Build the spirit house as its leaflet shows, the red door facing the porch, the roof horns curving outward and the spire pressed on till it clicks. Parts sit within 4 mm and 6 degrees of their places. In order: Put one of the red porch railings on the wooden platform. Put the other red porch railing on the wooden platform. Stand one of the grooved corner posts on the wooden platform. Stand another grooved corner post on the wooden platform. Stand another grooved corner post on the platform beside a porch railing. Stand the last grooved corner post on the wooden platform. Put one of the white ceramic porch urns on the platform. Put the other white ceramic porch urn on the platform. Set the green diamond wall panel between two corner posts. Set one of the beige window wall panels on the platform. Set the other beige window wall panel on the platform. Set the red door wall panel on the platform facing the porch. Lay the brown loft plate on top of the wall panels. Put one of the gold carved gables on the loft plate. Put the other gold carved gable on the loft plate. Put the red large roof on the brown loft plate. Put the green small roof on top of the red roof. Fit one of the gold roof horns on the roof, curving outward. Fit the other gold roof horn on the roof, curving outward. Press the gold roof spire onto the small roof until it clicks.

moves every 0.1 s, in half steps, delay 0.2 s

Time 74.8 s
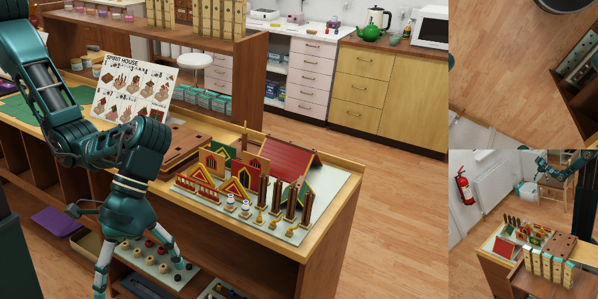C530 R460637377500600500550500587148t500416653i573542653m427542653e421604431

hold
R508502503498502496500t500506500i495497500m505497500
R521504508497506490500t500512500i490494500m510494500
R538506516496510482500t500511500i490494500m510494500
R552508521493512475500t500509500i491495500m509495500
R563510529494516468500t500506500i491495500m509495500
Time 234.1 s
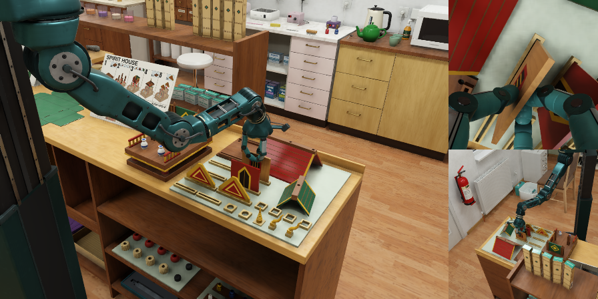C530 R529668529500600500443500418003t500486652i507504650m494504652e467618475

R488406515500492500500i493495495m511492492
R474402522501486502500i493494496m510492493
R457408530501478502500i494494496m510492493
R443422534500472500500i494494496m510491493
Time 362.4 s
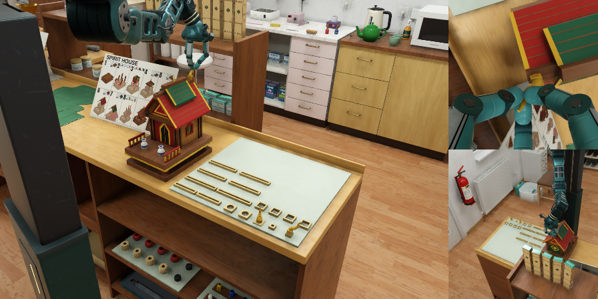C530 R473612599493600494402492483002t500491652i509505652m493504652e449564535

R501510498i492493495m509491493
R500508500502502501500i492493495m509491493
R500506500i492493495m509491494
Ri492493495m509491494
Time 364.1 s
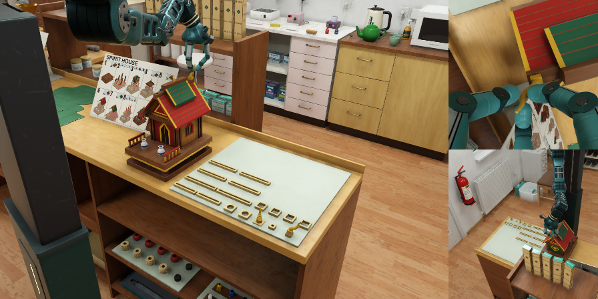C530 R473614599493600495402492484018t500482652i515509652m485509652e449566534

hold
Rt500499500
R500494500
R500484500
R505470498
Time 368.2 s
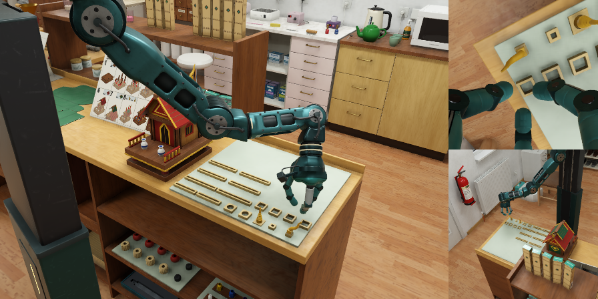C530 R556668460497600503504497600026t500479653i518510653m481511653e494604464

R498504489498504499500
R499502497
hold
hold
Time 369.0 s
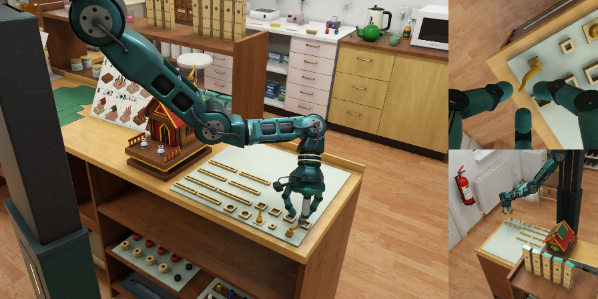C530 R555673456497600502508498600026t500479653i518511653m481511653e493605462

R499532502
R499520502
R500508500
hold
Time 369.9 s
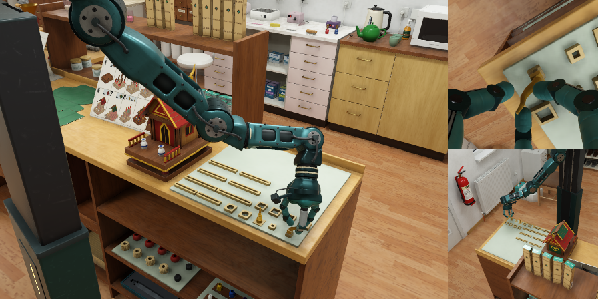C530 R554680456497600503508498600019t500482653i516509653m484509653e495603462

Rt500505500i495497500m506497500
Rt500505500i495497500m506497500
Rt500505500i495497500m506497499
Rt500506500i499499499m502499499
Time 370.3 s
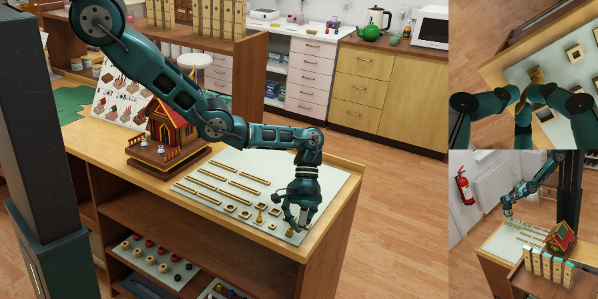C530 R554680456497600503508498600007t500488653i511506653m490506654e495603462

R500502500499502502500t500504498i494497496m506496496
Rt500505496i491495494m510494494
R502496501500500500500i492496496
R502484501
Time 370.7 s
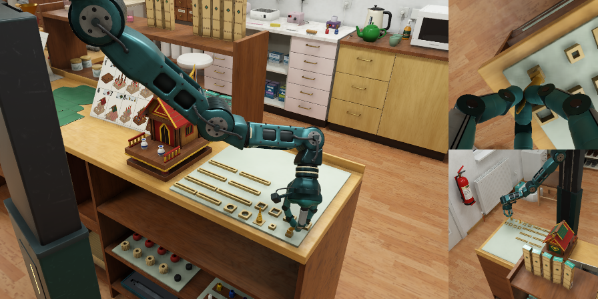C530 R554680456496600502509498600004t500490653i509505652m491505653e496602462

R499476491499504497500t500506497
R494472475497512497500i492496496m510494494
R490476456496520494500t500507496i491495495m511494493
R488486438494526494500t500508496i490495495m512493493
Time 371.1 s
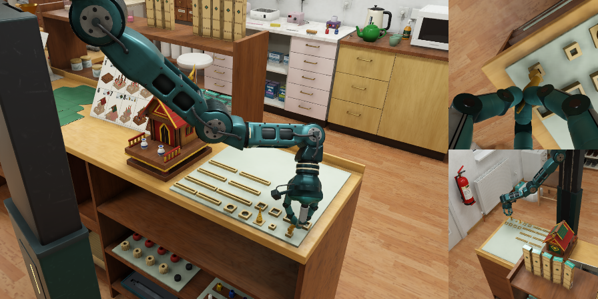C530 R554676454498600502512499599002t500490652i508505652m492505653e493605461

R487494429494532494500t500509496i489494494m513492492
R487494425493534491500t500509495i488494493m514492491
R487494425493534491500t500510494i488493492m515491490
R486494427493532491500t500511494i487492491m516490489
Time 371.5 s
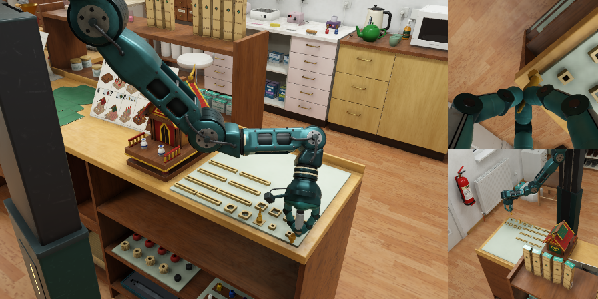C530 R551673439504600497534502594002t500491652i508504652m492504653e490608455

R486494427493532491500i486492491m517490489
R486494427493534491500
R486494427493534491500
R486496427492534493500
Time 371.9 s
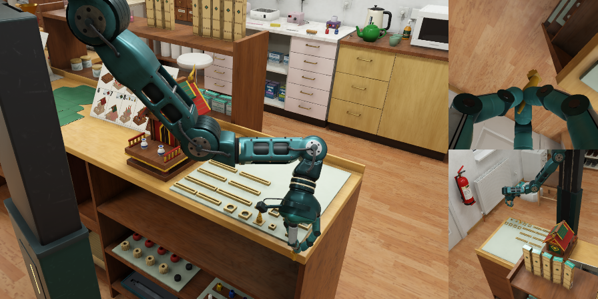C530 R549672423509599490556503583001t500491652i508504652m493504653e488610449

R486496427492532493500
R488494428493532491500
R488494428493534491500
R486494427493534491500
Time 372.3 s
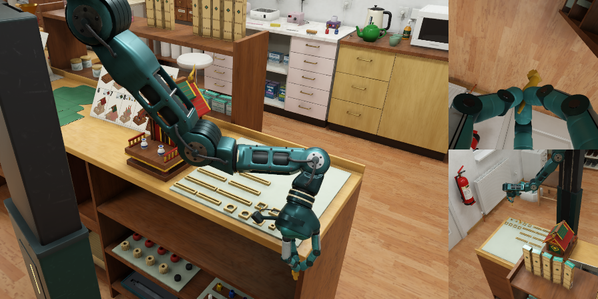C530 R546671407512598482575503566001t500491652i508504652m493504653e488609442

R487494429493532491500
R488494434492530493500
R491494443494526494500
R490496456496520494500
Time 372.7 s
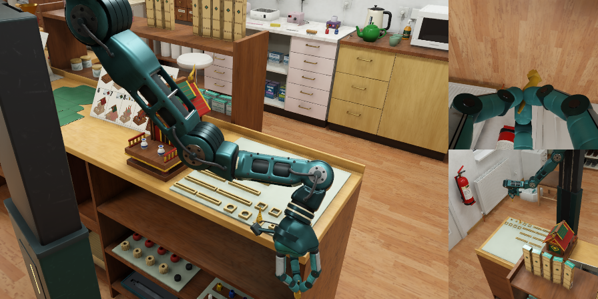C530 R543670391513596474589500546001t500491652i508504652m493504653e489606435

R494498470497514497500
hold
R501500498t500512494m517489488
hold
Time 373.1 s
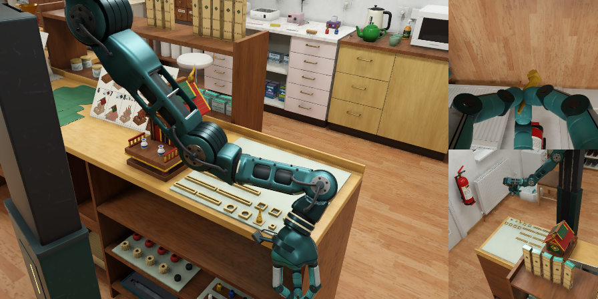C530 R541669384512595471593499536001t500491652i508504652m493504653e490605432

Rm517489488
Rm517489488
Rm517489488
Rm517489488 B500500504
Rm517489488 B500500511
Rm517489488 B500500520
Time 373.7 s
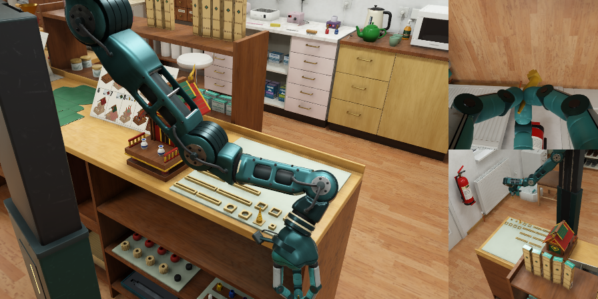C530 R542669385512595470593499536001t500491652i508504652m493504652e490604432

Rm516489488 B500500528
Rm516489488 B500500535
R499498502m516489488 B500500542
Rm516489488 B500500549
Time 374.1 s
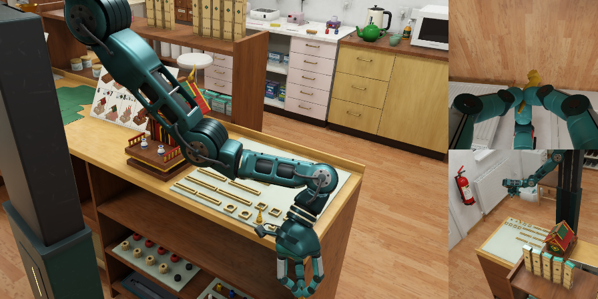C530 R546669394515595472590499543001t500491652i508504652m493504652e491604437

R499500502m516489488 B500500554
Rm516489488 B500500560
R501500503m516489488 B500500566
Rm516489488 B500500571
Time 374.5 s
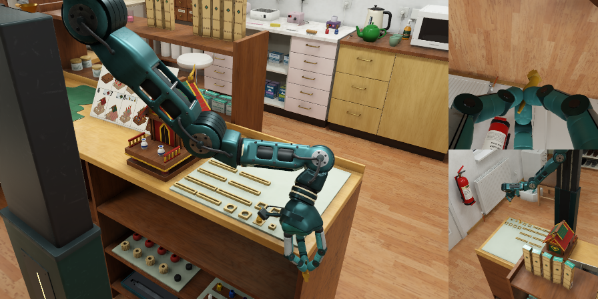C530 R551669415519595474582499557001t500491652i508504652m493504652e490605449

Rm516489488 B500500574
Rm516489488 B500500578
Rm516489488 B500500581
Rm516489489 B500500582
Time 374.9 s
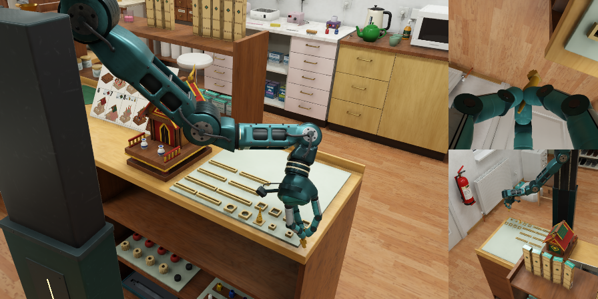C530 R554669444524595479567499574001t500491652i508504652m493504652e487604464

Rm516489489 B500500583
Rm516488488 B500500584
Rt499512493m516488488 B500500584
Rt499512493m516488488 B500500582
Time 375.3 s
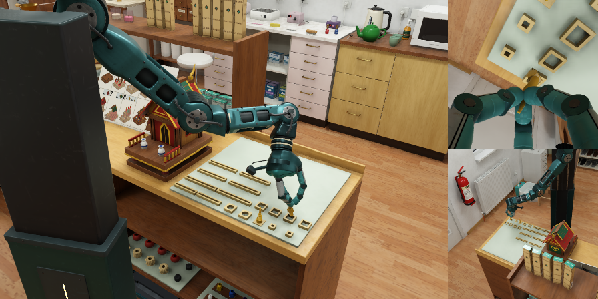C530 R549669477529595486547499588001t500491652i508504652m493504652e479604479

Rt499512493m516488488 B500500581
Rm516488489 B500500578
Rt499512494m516488489 B500500574
Rt499512494m516488489 B500500569
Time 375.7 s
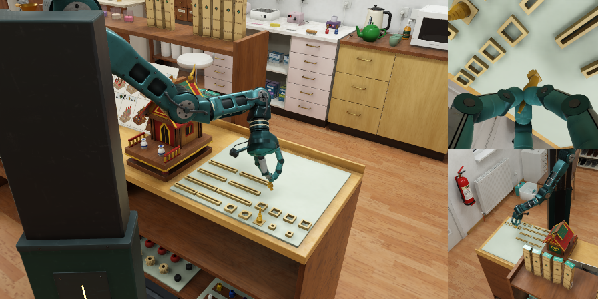C530 R536669507531595493524499597001t500491652i508504652m493504652e468604492

Rm516488488 B500500565
Rt499512493m516488488 B500500560
Rt499512493m516488488 B500500553
R500500498t499512493m516488488 B500500547
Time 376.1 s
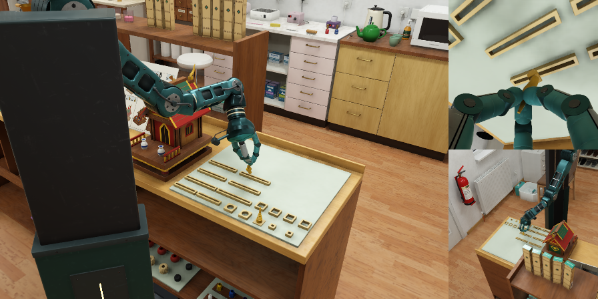C530 R520669528532595499505499600001t500491652i508504652m493504653e456604500

Rt499512493m516488488 B500500540
Rt499512493m516488488 B500500533
Rt499512493m516488488 B500500525
R502500500t499512493m516488488 B500500518
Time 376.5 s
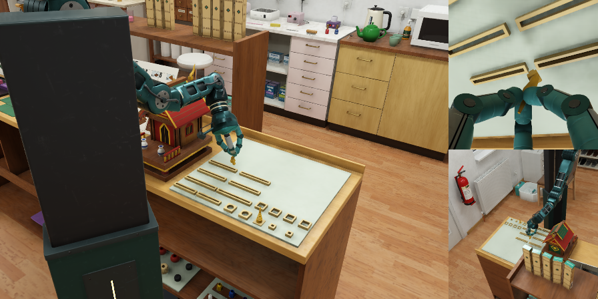C530 R509669539532595503492499600001t500491652i508504652m493504652e449605504

R502500498t499512493m516488488 B500500510
Rt499512493m516488488 B497500503
Rt499512493m516488488 B489500500
Rt499512494i486493492m516488489 B475500499
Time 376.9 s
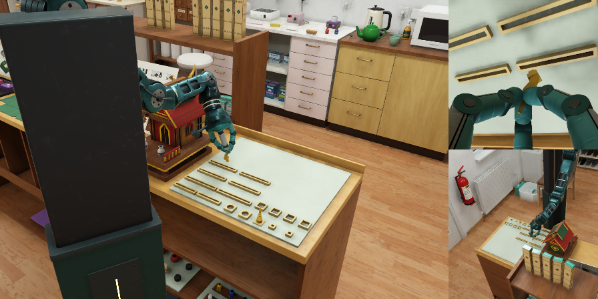C530 R505669542532595504488499599001t500491651i508504652m493504652e447605504

Rt499512494i486493492m516488488 B462500499
Rt499512493m516488488 B451500499
Rt499512493m516488488 B444500500
Rt499512493i486493491m516488488 B439500500
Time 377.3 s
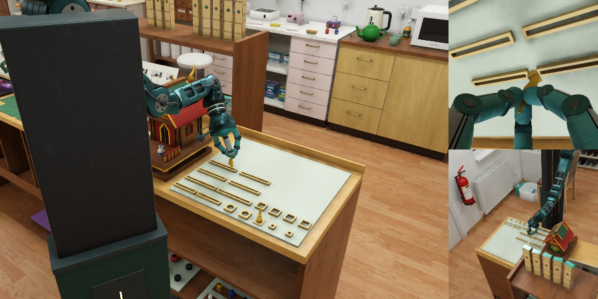C530 R512669529532595504489499599001t500491652i508504652m493504652e453605491

Rt499511493m516488488 B438500500
Rt499511493m516488488 B440500500
Rt499512493m516488488 B446500500
Rt499512494i486493492m516488488 B455500500
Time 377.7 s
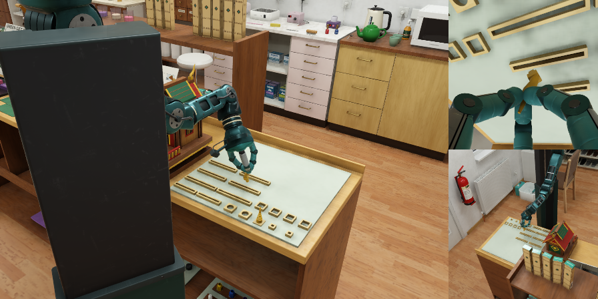C530 R524669505532595505489499599001t500491651i508504652m493504652e465605467

Rt499512494i486493492m516488488 B466500500
Rt499512494i486493492m516488488 B479500500
Rt499512493i486493491m516488488
Rt499512493i486493491m516488488
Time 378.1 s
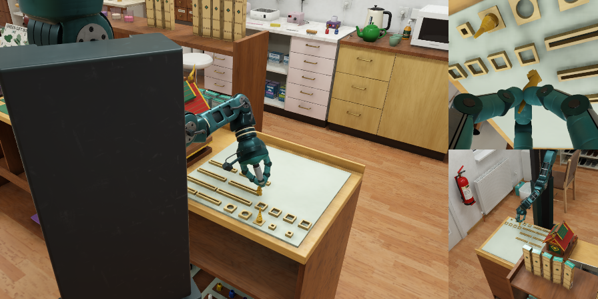C530 R532669490531595505489498599001t500491652i508504652m493504652e472605454

Rt499512493m516487488
Rt499512494i486493492m516487488
Rt499512494i486493492m516487488
Rt499512494i486493492m516487488
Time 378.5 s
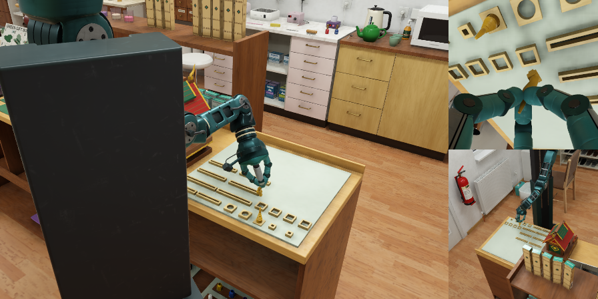C530 R531669492532595504489499599001t500491651i508504652m493504652e472605454

Rt499512493i486493491m516487488
Rt499512493i486493491m516487488
Rt499512493i486493491m516487488
Rt499512493m516487488
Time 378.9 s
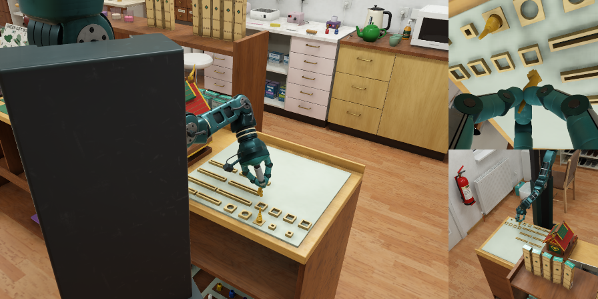C530 R531669491532595505489499599001t500491652i508504652m493504652e472605454

Rt499512494i486493492m516487488 E497500
Rt499512494i486493492m516487488 E485500
Rt499512494i486493492m516487488 E464500
Rt499512493i486493491m516487488 E437500
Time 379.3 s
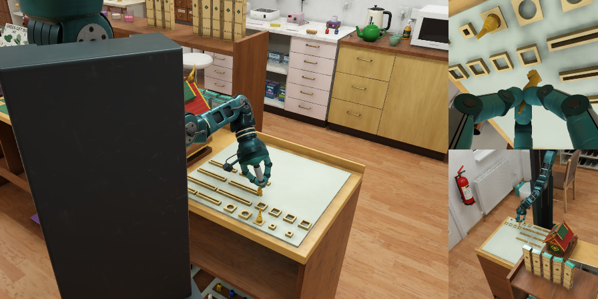C530 R531669491532595505489499599001t500491652i508504652m493504652e472605454

Rt499512493i486493491m516487488 E410500
Rt499512493i486493491m516487488 E384500
Rt499512493i486493492m516487488 E363500
Rt499512493i486493492m516487488 E345500
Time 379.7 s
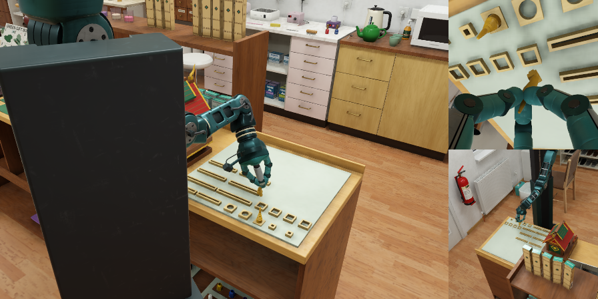C530 R531669491532595505489499599001t500491652i508504652m493504652e472605454

Rt499512494i486493492m516487488 E334500
Rt499512493i486493491m516487488 E327500
Rt499512493i486493491m516487488 E327500
Rt499512493i486493491m516487488 E333500
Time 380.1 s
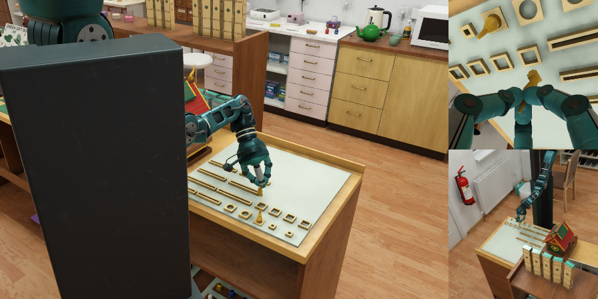C530 R531669491532595505489499599001t500491652i508504652m493504652e472605454

Rt499512494i486493492m516487488 E344500
Rt499512493i486493492m516487488 E361500
Rt499512493i486493492m516487488 E383500
Rt499512493i486493492m516487488 E408500
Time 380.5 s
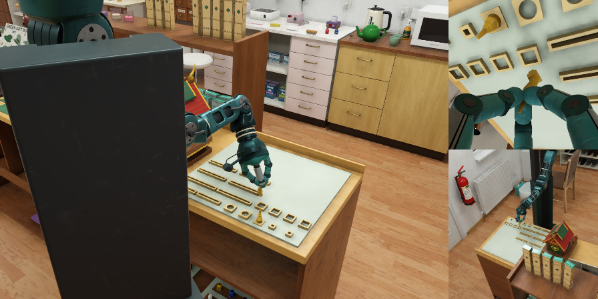C530 R531669491532595505489499599001t500491652i508504652m493504652e472605454

Rt499512494i486493492m516487488 E437500
Rt499512494i486493492m516487488 E464500
Rt499512494i486493492m516487488
Rt499512493i486493491m516487488
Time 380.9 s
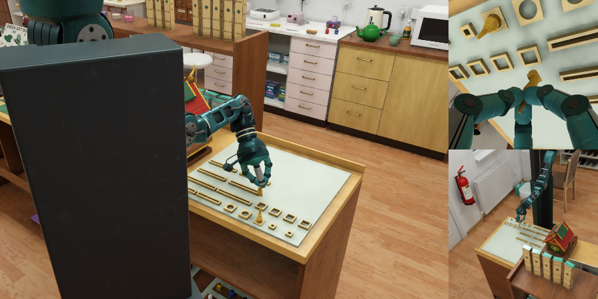C530 R531669491532595505489499599001t500491652i508504652m493504652e472605454

Rt499512493i486493491m516487488
Rt499512493i486493492m516487488
Rt499512493i486493492m516487488
Rt499512493i486493492m516487488
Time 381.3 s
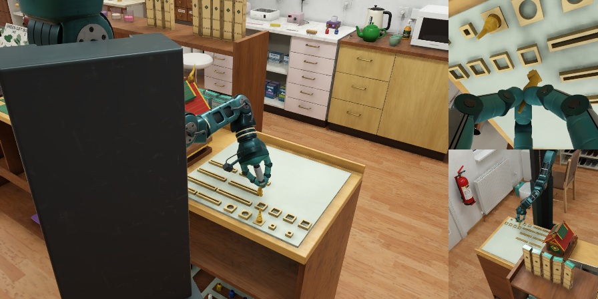C530 R531669491532595505489499599001t500491652i508504652m493504652e472605454

R500498504502502499500t499512493i486493491m516487488
R497494517507504497500t499512493i486493491m516487488
R495488533514510496500t499512494i486493492m516487488
R492480550520516495500t499512493i486493492m516487488
R489474562525520493500t499512493i486493492m516487488
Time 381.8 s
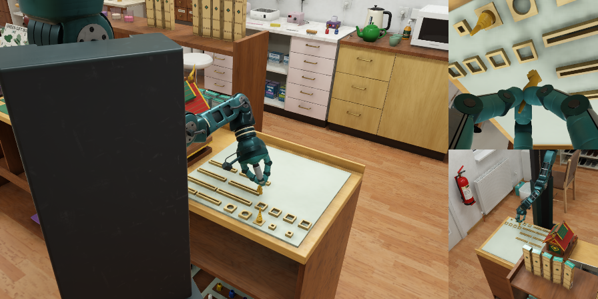C530 R531668495534594508492494600001t500491652i508504652m493504652e472604455

R485470568528522494500t499512493i486493492m516487488
R484466569529524496500t499512494i486493492m516487488
R481464568530526497500t499512494i486493492m516487488
R476464568528526498500t499512493i486493491m516487487
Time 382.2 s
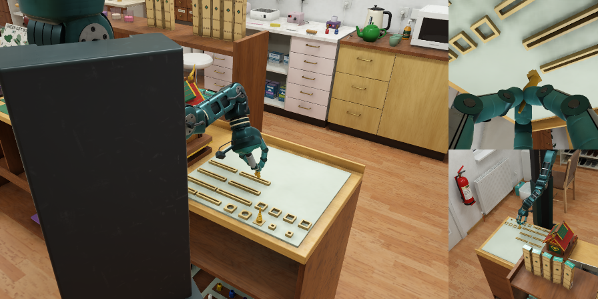C530 R528661510541589520508475596001t500491652i508504652m493504652e471601459

R475462565526526499500t499512493i486493492m516487488
R471462562527528501500t499512493i486493492m516487488
R469460561526528503500t499512493i486493491m516487488
R463458559525528506500t499512493i486493491m516487488
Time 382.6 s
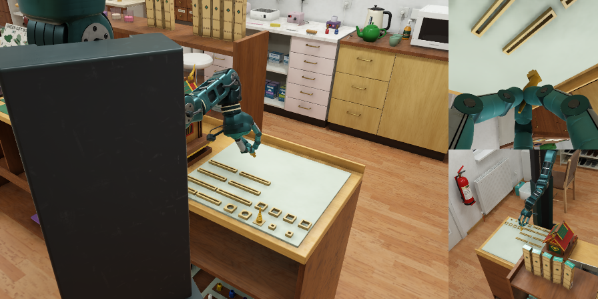C530 R523653524547584529527456586001t500491652i508504652m493504652e469596465

R460458556523530507500t499512493i486493491m516487488
R458458552524530509500t499512493i486493491m515487488
R452458549523530511500t499512493i486493491m515487488
R448458546519530513500t499512493i486493491m515487488
